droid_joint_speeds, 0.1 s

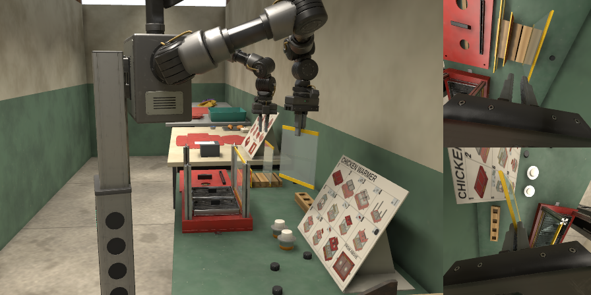R joints 116 26 -120 109 -67 19 69, 494 -214 343, -6 -1 -100, -98 -18 6, 3. L joints 105 29 -125 84 -65 18 42, 584 299 273, -4 0 -100, 98 -21 -4, 16. Torso joints 826. Base. Camera -171 -1440 566, 30 93 -20, 95 -30 0

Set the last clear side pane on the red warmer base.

[0.00, -0.01, 0.00, -0.01, 0.00, 0.01, 0.00, 1.00, -0.34, -0.04, 0.11, -1.03, -0.19, 0.16, -0.88, 0.86, -0.001, 0.000, 0.000, 0.00]
